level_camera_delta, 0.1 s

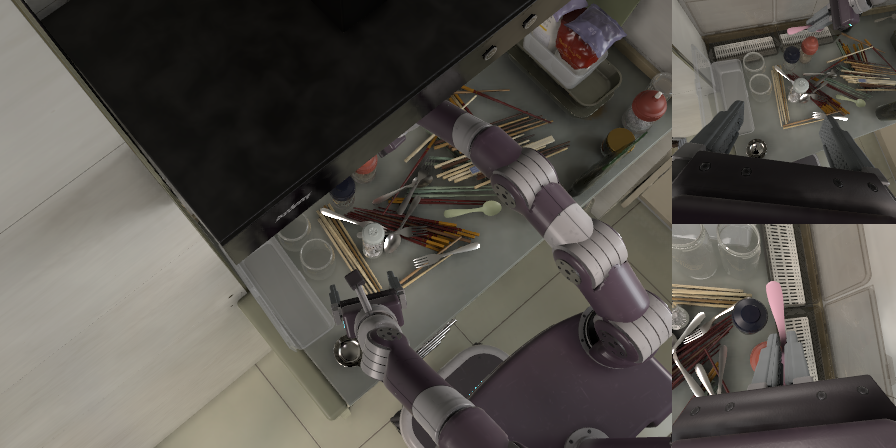R -22 1403 611, -58 82 -4, -59 -38 71, 10. L -5 1223 263, -14 77 62, 97 0 23, 94. Base. Camera 1579, -4 95 30, 100 4 0

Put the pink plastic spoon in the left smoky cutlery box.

R499500499500500500490 L499500499 B524554497
